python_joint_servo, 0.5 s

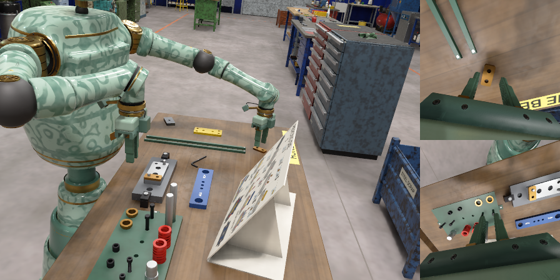R joints 93 55 -91 134 123 -108 103, 333 -203 205, 1 0 -100, -19 98 0, 19. L joints 74 41 -88 43 113 -85 8, 559 443 37, 1 -2 -100, 31 95 -1, 44. Torso joints 421. Base. Camera 786 -957 663, -28 87 -42, 94 34 9
right.servo_j([1.631, 0.955, -1.596, 2.336, 2.144, -1.886, 1.794])
right.gripper.move(0.019)
left.servo_j([1.291, 0.716, -1.532, 0.742, 1.978, -1.476, 0.136])
left.gripper.move(0.044)
torso.move(0.421)
base.move(0.000, 0.000, 0.000)

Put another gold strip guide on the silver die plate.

left.servo_j([1.287, 0.712, -1.534, 0.743, 1.965, -1.462, 0.138])
